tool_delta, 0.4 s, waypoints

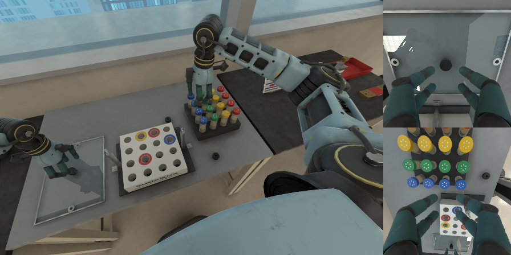R 23 391 431, -9 100 2, 37 5 -93, 33, tips 19 -24 131, 19 25 131, -19 25 131, -19 -25 131. L -454 542 223, 0 100 0, -32 0 95, 43, tips 19 29 131, 19 -30 131, -19 -30 131, -19 30 131. Base. Camera 609, 0 81 59, 100 0 0

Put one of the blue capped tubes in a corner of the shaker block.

R516487567495510504500t500500499i500500500m500500500r500500500 L500500500500500500501t500500500i500500500m500500500r500500500 B500500500
